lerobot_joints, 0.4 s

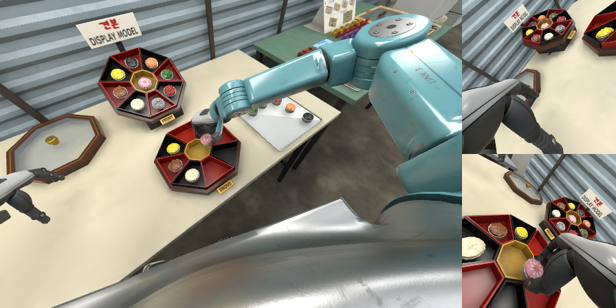R joints 97 32 -112 108 52 -44 57, 486 -54 85, 0 0 -100, 78 63 0, 25, tips 15 19 124, 15 74 125, 6 44 63. L joints 109 93 -122 127 52 -46 46, 407 391 102, 0 0 -100, -100 5 0, 96, tips 15 12 123, 21 -105 124, 4 -105 125. Torso joints 335. Base. Head -19 57. Camera 125 -22 527, 51 -17 -84, -32 -95 0
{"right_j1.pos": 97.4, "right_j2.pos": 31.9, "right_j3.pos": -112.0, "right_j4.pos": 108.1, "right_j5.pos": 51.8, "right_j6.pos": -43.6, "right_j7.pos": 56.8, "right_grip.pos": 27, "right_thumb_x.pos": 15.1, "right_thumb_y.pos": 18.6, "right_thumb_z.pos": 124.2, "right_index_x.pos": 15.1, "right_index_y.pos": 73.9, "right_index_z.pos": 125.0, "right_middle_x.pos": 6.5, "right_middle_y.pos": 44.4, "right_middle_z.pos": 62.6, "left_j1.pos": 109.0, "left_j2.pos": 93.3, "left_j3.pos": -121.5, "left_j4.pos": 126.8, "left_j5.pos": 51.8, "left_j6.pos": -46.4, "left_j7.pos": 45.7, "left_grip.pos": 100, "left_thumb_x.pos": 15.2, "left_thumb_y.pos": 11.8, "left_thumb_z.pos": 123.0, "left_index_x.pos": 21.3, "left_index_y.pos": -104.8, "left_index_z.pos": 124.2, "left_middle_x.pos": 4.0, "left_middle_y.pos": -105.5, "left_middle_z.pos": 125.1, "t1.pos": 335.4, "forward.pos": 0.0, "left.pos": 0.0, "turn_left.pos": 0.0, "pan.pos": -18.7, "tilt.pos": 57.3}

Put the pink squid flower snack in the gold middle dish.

{"right_j1.pos": 95.9, "right_j2.pos": 26.3, "right_j3.pos": -110.9, "right_j4.pos": 106.3, "right_j5.pos": 50.8, "right_j6.pos": -44.9, "right_j7.pos": 58.6, "right_grip.pos": 11, "right_thumb_x.pos": 15.3, "right_thumb_y.pos": 28.9, "right_thumb_z.pos": 122.1, "right_index_x.pos": 16.2, "right_index_y.pos": 63.8, "right_index_z.pos": 123.3, "right_middle_x.pos": 6.5, "right_middle_y.pos": 44.4, "right_middle_z.pos": 62.5, "left_j1.pos": 108.7, "left_j2.pos": 93.0, "left_j3.pos": -121.9, "left_j4.pos": 126.5, "left_j5.pos": 51.3, "left_j6.pos": -45.8, "left_j7.pos": 46.1, "left_grip.pos": 100, "left_thumb_x.pos": 15.2, "left_thumb_y.pos": 11.7, "left_thumb_z.pos": 123.0, "left_index_x.pos": 21.4, "left_index_y.pos": -105.1, "left_index_z.pos": 124.3, "left_middle_x.pos": 4.0, "left_middle_y.pos": -105.9, "left_middle_z.pos": 125.1, "t1.pos": 337.9, "forward.pos": 0.0, "left.pos": 0.0, "turn_left.pos": 0.0, "pan.pos": -18.5, "tilt.pos": 57.3}
